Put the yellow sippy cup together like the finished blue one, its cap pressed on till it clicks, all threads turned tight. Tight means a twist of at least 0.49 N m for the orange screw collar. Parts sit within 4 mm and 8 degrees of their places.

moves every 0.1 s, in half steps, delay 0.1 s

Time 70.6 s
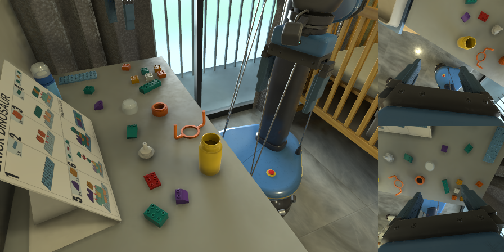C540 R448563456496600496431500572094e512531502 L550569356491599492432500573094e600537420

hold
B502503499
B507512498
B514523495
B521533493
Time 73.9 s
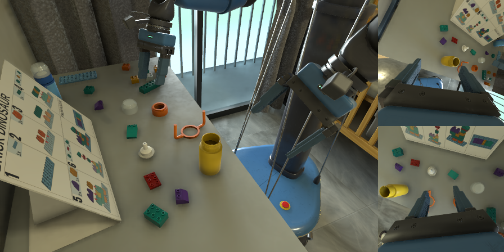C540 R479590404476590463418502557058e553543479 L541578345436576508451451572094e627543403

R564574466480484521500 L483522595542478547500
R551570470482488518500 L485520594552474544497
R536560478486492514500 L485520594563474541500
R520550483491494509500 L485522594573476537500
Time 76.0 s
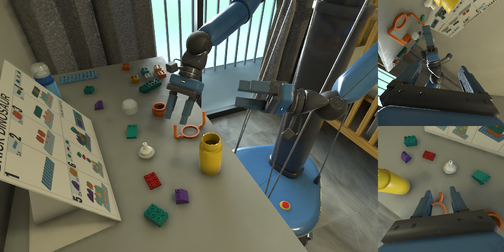C540 R491615395468579448412497548037e558543485 L534588392402497521491416447091e645540411

R495542491
R497530492
R498518496498500500470
hold
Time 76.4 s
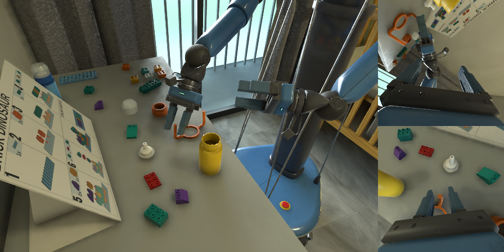C540 R490623393468579448413497549030e555543480 L534588392402497521491416447091e645540411

R500502500
R500500500
R500498500
R500490500 L498502496498504502500
R502478500 L497508490498508504500
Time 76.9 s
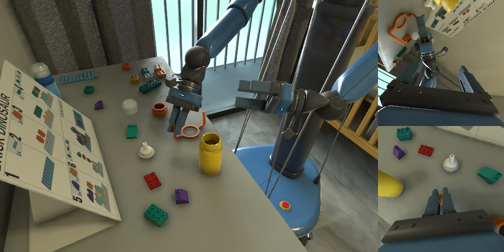C540 R490624393468579447413497549012e555543480 L534588392402497521491416447091e645540411

R504460500493504495500 L496514482501512506500
R510442497485508490500 L495520476501518508500
R515420494474514481500 L493522475501520508500
R523408491462520472500 L493520475501520508500
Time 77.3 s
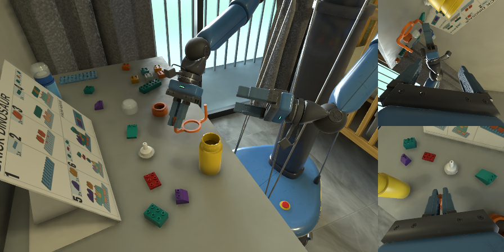C540 R491615393469577444414503551012e557544483 L533591388405492530490415448091e636542408

R527410491453524465500 L496516480501516506500
R531422490451524460500 L499510488500510504500
R531444490450522456500 L500504496
R529466492454520455500
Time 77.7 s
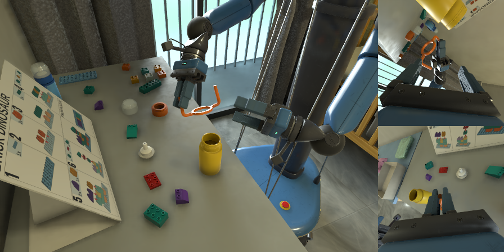C540 R497596391476563426430541558012e565543491 L532595384410487541488415449091e624544399

R528490495458516457500
R528506495461512458500 L500500500
R521510493467508462500
R517508494474506467500
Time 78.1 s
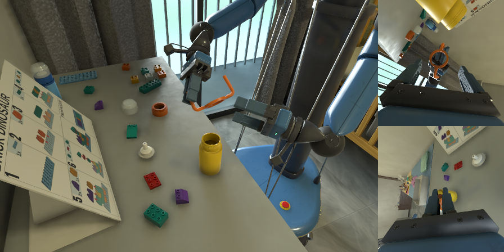C540 R503593389484543411456577546012e568542493 L532595384410488541488415449091e624544398

R512506497481504478500
R508504499488502487500
hold
R502500500500500498500
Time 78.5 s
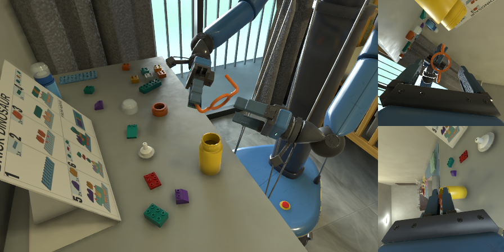C540 R506595389488532406473590534012e567542492 L532595384410488541488415449091e624544398

hold
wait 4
R502500500
hold
hold
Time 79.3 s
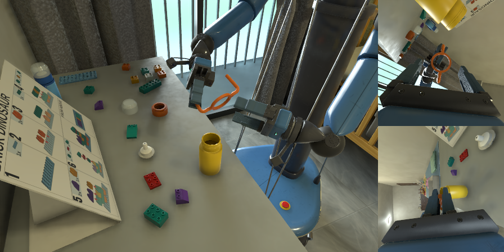C540 R506595388488532406474590534012e567542492 L532595384410488541488415449091e624544398

hold
L494498503500500500497
L487498506502500500493
L475496511
L467494514502500502489
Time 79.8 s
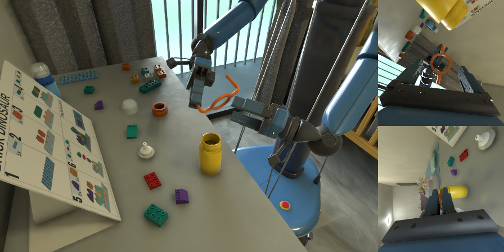C540 R506595388488532406474590534012e567542492 L530595385410487541488415448087e623544398

L464494516504500502500
L464496516
L473496511502500500500
L485496506502500500478
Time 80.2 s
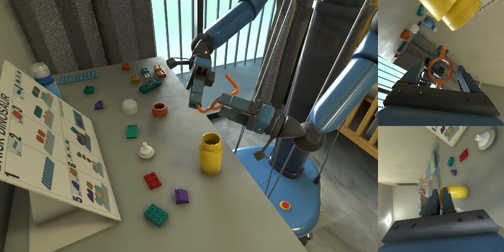C540 R506595388488532406474590534012e567542492 L522593388410486541489416446080e620543396

L492498503
hold
hold
R500498500500500500528
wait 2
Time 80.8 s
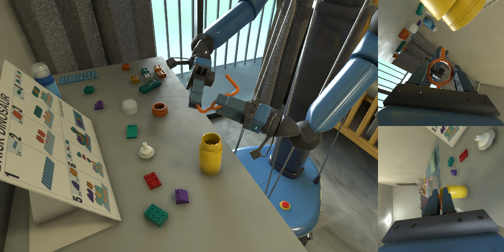C540 R506595388488532406474590534012e567542492 L521593389410485541489417445061e619543395

hold
hold
hold
hold
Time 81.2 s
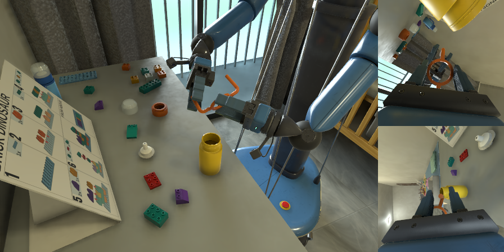C540 R506595388488532406474590534040e567542492 L521593389410485541489417446061e619543395

hold
L500498500498500500500
R501498508 L500498498490498499500
R502494518 L497498494480498498500
R501488526502498504500 L495496489462498499500
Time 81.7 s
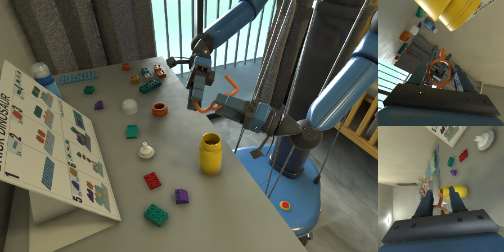C540 R506594390488532406474590534040e569542493 L520593388410489541489413452061e621543396

R494482531505498507500 L492494483441498497500
R483476524514498516500 L489494479427500495500
R469472512523494527503 L489492475417504496500
R453470494531490537500 L488492471413510494500
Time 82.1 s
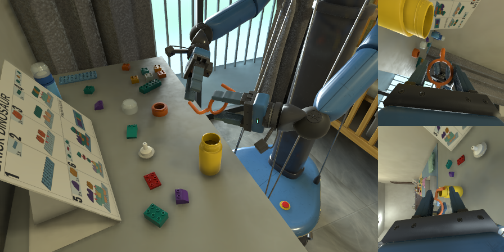C540 R504590395486538409465584541040e572542494 L519592384410511541486401495061e626543400

R439474479537488542500 L488492471415514494500
R432488468542486543500 L488492471417520494500
R429506466546482545500 L488492471418528492500
R429532466550476544500 L488492471420534490500
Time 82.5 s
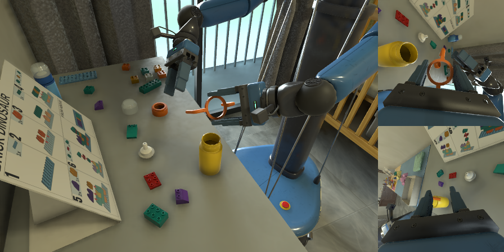C540 R490586390480558421437554556043e565543489 L516590378416540536486420558061e628543401

R429554466549474540500 L490492471422538487500
R436568470545476535500 L492492471424542485500
R444572473538480528503 L494490468430546484500
R459566479529484521500 L495492474440546485500
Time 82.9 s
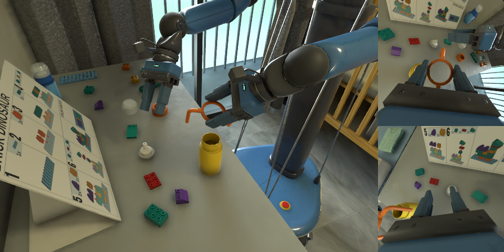C540 R476599383473575440416513553043e549543475 L514588371431567527505467594061e624544398

R474552485518490512500 L495492478450540486500
R489534491509496505500 L498492484465530490500
R498520496 L501496490479518492500
L502498496491508495500
